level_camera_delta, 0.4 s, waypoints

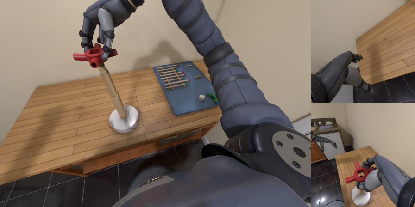R -161 136 289, -28 83 -49, -88 -1 48, 48, tips 16 17 125, 21 79 125, 3 80 125, -10 40 66, -21 39 60. L -519 272 48, 0 100 0, 42 0 -91, 96, tips 15 12 123, 21 -106 124, 4 -106 125, -13 -107 122, -28 -104 102. Base. Camera 506, 0 78 62, 100 0 0

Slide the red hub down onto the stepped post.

R499583500500500500486t501507499i500494500m500500500r500500500l500500500 L500500500 B500500500
